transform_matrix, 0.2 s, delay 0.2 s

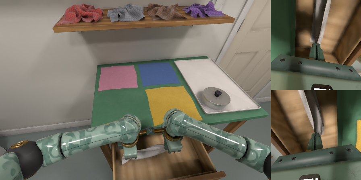R 354 -184 783, -1 0 -100, 100 0 -1, 2. L 356 -17 781, 0 -1 -100, -100 0 0, 2. Base. Head -8 45. Camera 148 -11 1373, 70 -10 -71, -14 -99 0
right matrix: 0.001 1.000 -0.006 0.354 1.000 -0.001 0.001 -0.184 0.001 -0.006 -1.000 0.783; gripper: 0.002
left matrix: 0.005 -1.000 -0.001 0.356 -1.000 -0.005 -0.007 -0.017 0.007 0.001 -1.000 0.781; gripper: 0.002
base: 0.000 0.000 0.000
head: -0.140 0.784

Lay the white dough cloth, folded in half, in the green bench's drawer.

right matrix: 0.000 1.000 -0.006 0.321 1.000 0.000 0.001 -0.185 0.001 -0.006 -1.000 0.748; gripper: 0.004
left matrix: 0.005 -1.000 -0.001 0.324 -1.000 -0.005 -0.007 -0.018 0.007 0.001 -1.000 0.747; gripper: 0.005
